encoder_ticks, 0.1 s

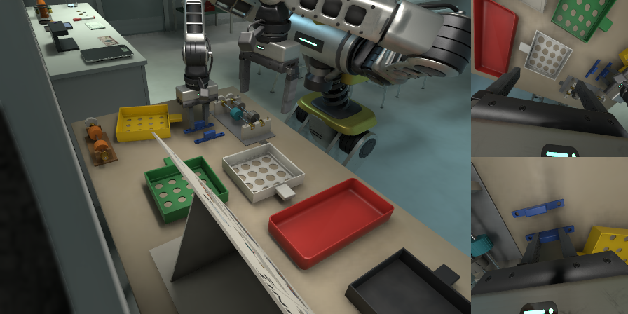R joints 117 17 -127 97 -65 62 -25, 441 -70 33, 0 0 -100, 100 0 0, 35. L joints 125 45 -99 101 -63 100 -113, 409 195 229, 0 0 -100, 19 -98 0, 110. Torso joints 317. Base. Camera 783 666 520, -44 -67 -61, -85 53 3
3377,2243,608,3147,1313,2754,1759,35,3466,2560,917,3192,1329,3190,762,110,317,0,0,2048

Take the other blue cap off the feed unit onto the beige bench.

3365,2241,600,3150,1300,2739,1766,25,3466,2560,917,3192,1329,3190,762,110,317,0,0,2048
